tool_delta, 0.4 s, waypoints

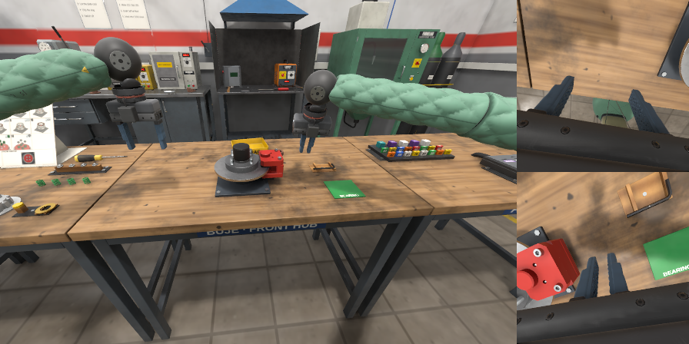R 164 277 604, -2 97 23, 100 4 -8, 15. L -320 218 502, 0 100 0, 100 0 4, 80. Base. Head -6 31. Camera 409, 0 53 85, 100 0 0

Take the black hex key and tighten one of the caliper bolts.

R518559532496516403500 L500500500499500500500 B500500500
